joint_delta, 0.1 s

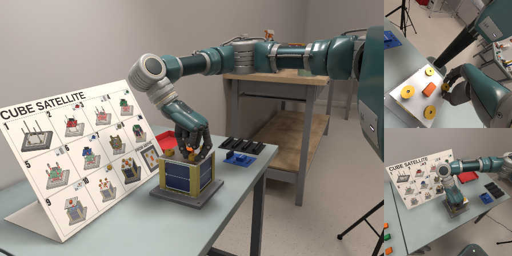R joints 88 27 -92 84 120 -105 -119, 462 -54 123, 1 2 -100, -100 0 -1, 16, tips 16 32 124, 24 65 125, 6 62 125, -11 43 56, -22 42 51. Torso joints 630. Base. Camera 269 620 420, 26 -91 -31, -96 -27 -1

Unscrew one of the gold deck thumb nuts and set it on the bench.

R586436373511488475269485t498512497i498492498m500496498r500500500l500500500 T501 B500500500
